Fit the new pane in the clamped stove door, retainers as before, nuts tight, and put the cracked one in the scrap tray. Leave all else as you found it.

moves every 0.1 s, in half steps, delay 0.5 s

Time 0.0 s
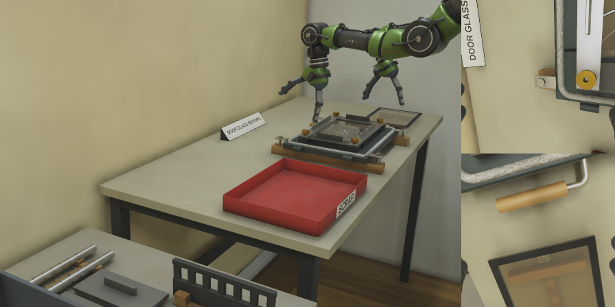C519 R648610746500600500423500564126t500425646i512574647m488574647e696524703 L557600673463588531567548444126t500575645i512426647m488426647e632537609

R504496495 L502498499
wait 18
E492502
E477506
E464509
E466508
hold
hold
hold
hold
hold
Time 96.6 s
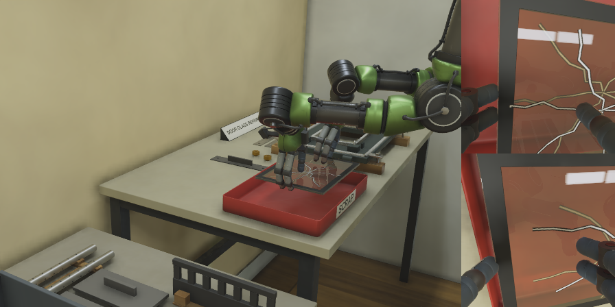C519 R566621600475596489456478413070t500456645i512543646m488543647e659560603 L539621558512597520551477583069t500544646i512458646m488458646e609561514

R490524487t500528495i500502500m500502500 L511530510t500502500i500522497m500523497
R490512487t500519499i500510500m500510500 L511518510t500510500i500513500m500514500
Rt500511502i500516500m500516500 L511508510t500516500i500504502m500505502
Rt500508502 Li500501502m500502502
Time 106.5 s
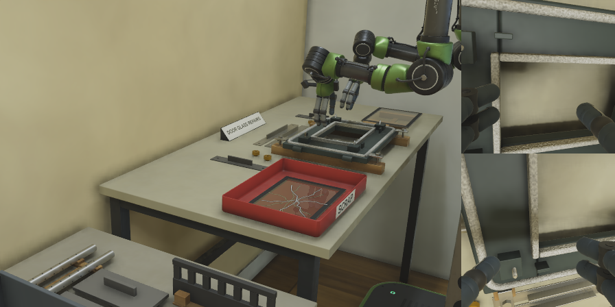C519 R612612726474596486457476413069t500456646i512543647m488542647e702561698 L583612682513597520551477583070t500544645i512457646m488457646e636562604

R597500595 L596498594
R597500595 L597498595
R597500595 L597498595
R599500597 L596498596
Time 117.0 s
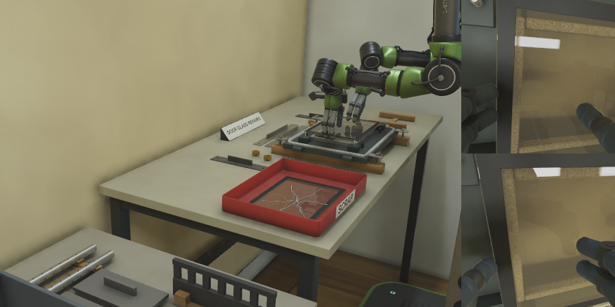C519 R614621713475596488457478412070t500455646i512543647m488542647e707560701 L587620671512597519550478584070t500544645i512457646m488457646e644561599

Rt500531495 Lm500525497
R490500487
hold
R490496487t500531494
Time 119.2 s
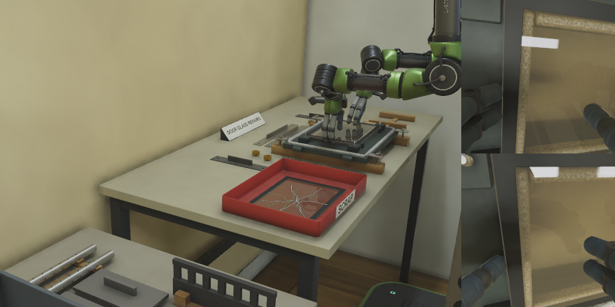C519 R615624715474596487458477412068t500464646i512549647m488549647e708560700 L587623669512597520549476584073t500551645i512461647m488461647e645561600

Rt500493500
hold
hold
R503498501 Li500499500m500499500
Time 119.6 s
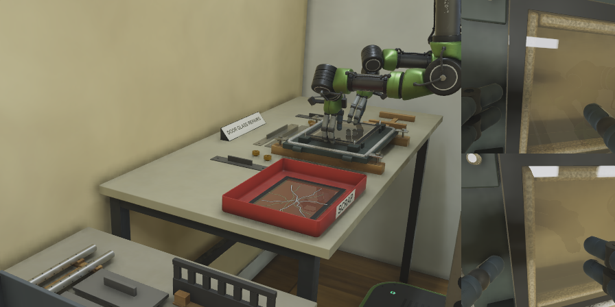C519 R616624716474596486458476412074t500458646i512549647m488549647e708560700 L587623669513597520549476584076t500551645i512458647m488457647e645561600

hold
L502500499
R503500501
hold
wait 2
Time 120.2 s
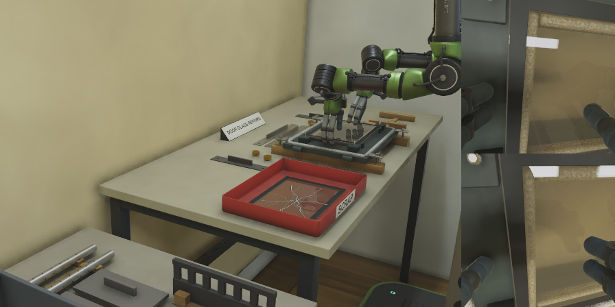C519 R616624716474596486458476412083t500449646i512549647m488549647e708560700 L587623669513597520549476584083t500551645i512451647m488451647e645561600

R502484499 L502484499
R500468504t500503500i500496500m500496500 L496468498t500495500i500504499m500503499
R495450522t500511500i500488500m500488500 L479450492498500504500t500487500i500511499m500511499
R489442547501500497500i500488500 L455446488496500505500i500512500m500511500
R479452578501502495500t500511500i500488500m500488500 L422456479491500505500t500488500i500512500m500512500
R473470603502502492500t500512500i500488500m500488500 L397474473487502506500t500488500i500512500m500512500
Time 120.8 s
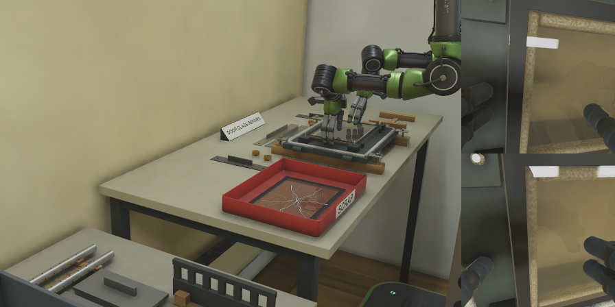C519 R616624716474596486458476412083t500449646i512549647m488549647e708560700 L587623669513597520549476584083t500551645i512451647m488451647e645561600

R469488619503504489500t500512500i500488500m500488500 L379488470485500507500t500488500i500512500m500512500
R466496626503504489500t500512500i500488500m500488500 L374496469485500509500t500488500i500512500m500512500
R467498627503504489500t500513500i500488500m500487500 L373498467485500509500t500488500i500512500m500512500
R469498626503504489500m500492500 L374498466485500509500t500490500i500511500m500512500
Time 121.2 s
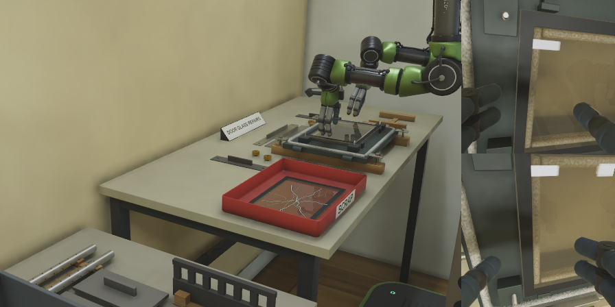C519 R615616721475596486458477412064t500458646i512539647m488539647e707560699 L582615667511598519550478584063t500540645i512460646m488460646e644561601

R472498627504504491500t500510497i500493498m500492498 L376496465485500509500t500492498i500506499m500506499
R471498625504504491500t500504500i500497500m500496500 L374498466486500511500t500498500i500502500m500502500
R469498626504504491500t500508497i500494498m500493498 L375498468486502511500t500494498i500504499m500505499
R470502624503504489500t500519492i500485495m500485495 L378502469486502508500t500483493i500514495m500514495
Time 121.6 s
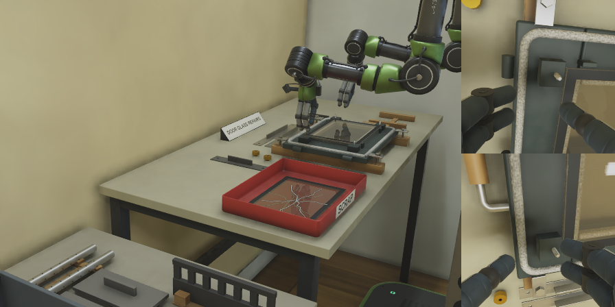C519 R609613742481597487455480413037t500472646i512526647m488526647e694562700 L561613662507599511551487585036t500526645i512474646m488473647e630562608

R472514615504504491500t500503500i500498500m500498500 L386514471486500508500t500497499i500503499m500503499
R476532603502502492500t500510496i500492498m500491497 L399532472488500507500t500488496i500510497m500510497
R482552586503502493500t500489505i500506503m500508503 L416552476491500508500t500510504i500494503m500494503
R486564569501502495500m500506502 L432564480492500507500t500508504
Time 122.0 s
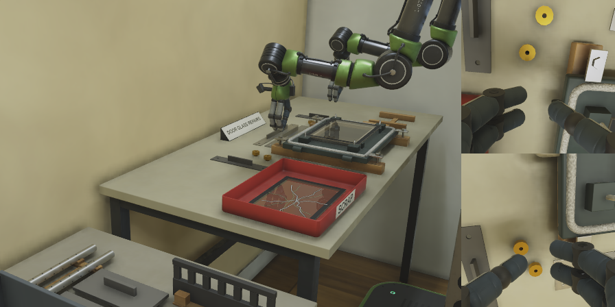C519 R604614765486598489452483414019t500482645i512519646m488518646e678561708 L538613656502600502551497586020t500518645i512481646m488481646e613560613

R491560550 L451560485494500506500
R493546535502502499500i500503501 L468546489t500505502
R497526518 L484524493498500504500
R500510507 L493508497
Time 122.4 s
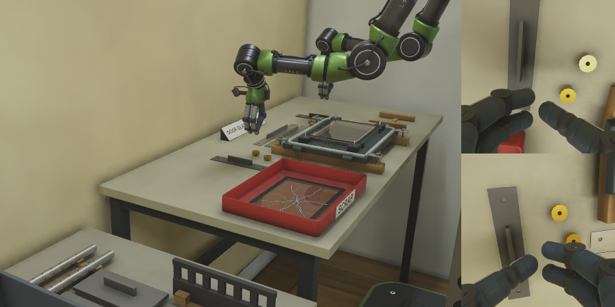C519 R598617785492599489450487415001t500492642i512511644m488509644e664556721 L518617651498600494551506586000t500507641i512490644m488490644e596554617

L502500499
hold
hold
hold
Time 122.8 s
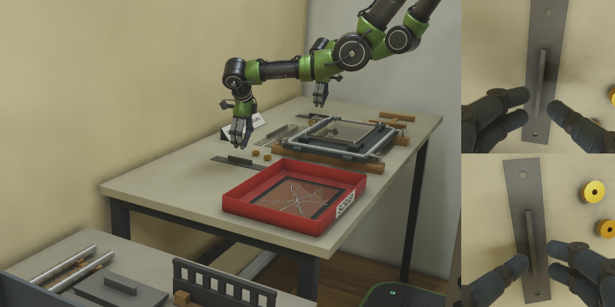C519 R596627794494599490449488415016t500483645i512516646m488516646e656551730 L509627649495599491551510585016t500517646i512484646m488484646e585548618

hold
hold
L503498501
hold
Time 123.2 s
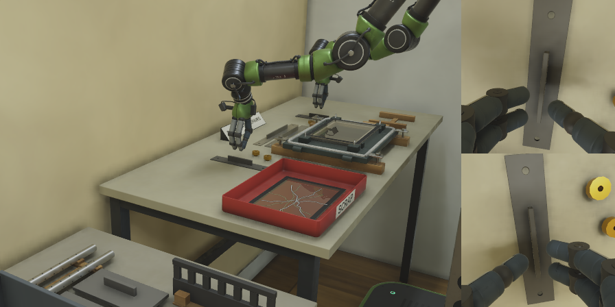C519 R596628794494599490448489415016t500483645i512516646m488516646e655550730 L508628648494599491551511585017t500518646i512484646m488484646e584548619

hold
R502512499 L502512499
R502526499 L500526500
R502542499 L500542500500502500500
R501548497 L500548500
R501542497 L503542501
